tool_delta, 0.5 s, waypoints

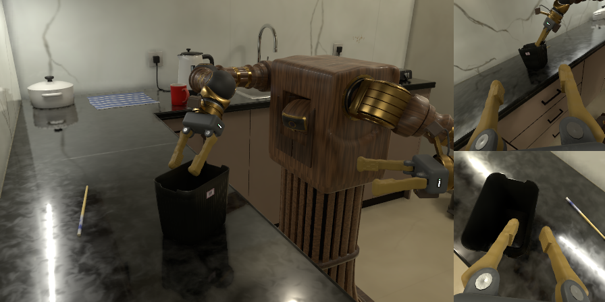R -90 317 747, -36 71 -61, -82 7 57, 40. L 272 295 647, -99 8 9, 10 3 100, 100. Camera 1301, 0 35 93, 100 0 0

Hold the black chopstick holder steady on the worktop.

R497501506500500500460 L500500500500500500500
